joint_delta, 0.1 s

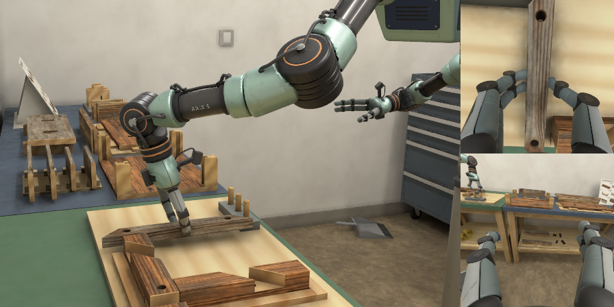R joints -16 49 64 -33 74 141, 405 -416 997, 58 80 -16, 81 -56 14, 126, tips 0 -75 146, 12 74 147, -12 74 147. L joints 0 49 70 62 -91 -51, 346 524 905, -18 -25 -95, -82 57 0, 30, tips 0 24 145, 12 -23 146, -12 -23 146. Torso joints 877. Base. Camera -327 1313 1304, 56 -79 -24, -82 -58 1

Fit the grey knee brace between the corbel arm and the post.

L476542550547489534485t500474489i500523491m500521492 B500500500
